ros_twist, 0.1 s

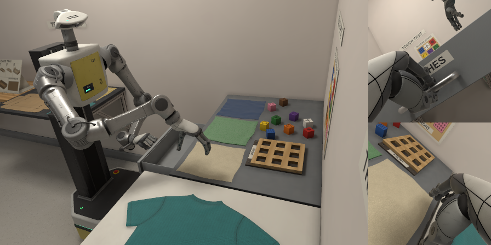R 798 -231 903, 0 0 -100, 99 12 0, 104, tips 9 -10 133, 25 112 135, 6 113 135, -11 113 131. L 441 21 673, 82 -2 -57, -57 1 -82, 0, tips 18 -45 133, 28 -58 135, 7 -57 134, -11 -61 131. Base. Camera 1199 -1087 1528, -40 79 -47, 91 39 -11

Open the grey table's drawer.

right_twist: {linear: {x: 0.000, y: 0.000, z: 0.000}, angular: {x: 0.00, y: 0.00, z: 0.00}}
right_gripper: {position: 0.104}
right_thumb: {thumb_x: 0.000, thumb_y: 0.000, thumb_z: 0.000}
right_index: {index_x: 0.000, index_y: 0.000, index_z: 0.000}
right_middle: {middle_x: 0.000, middle_y: 0.000, middle_z: 0.000}
right_ring: {ring_x: 0.000, ring_y: 0.000, ring_z: 0.000}
left_twist: {linear: {x: 0.000, y: 0.000, z: 0.000}, angular: {x: 0.00, y: 0.00, z: 0.00}}
left_gripper: {position: 0.000}
left_thumb: {thumb_x: -0.005, thumb_y: 0.038, thumb_z: 0.034}
left_index: {index_x: 0.010, index_y: -0.030, index_z: 0.020}
left_middle: {middle_x: 0.007, middle_y: -0.007, middle_z: 0.012}
left_ring: {ring_x: 0.000, ring_y: 0.000, ring_z: 0.000}
cmd_vel: {linear: {x: 0.000, y: 0.000}, angular: {z: 0.00}}
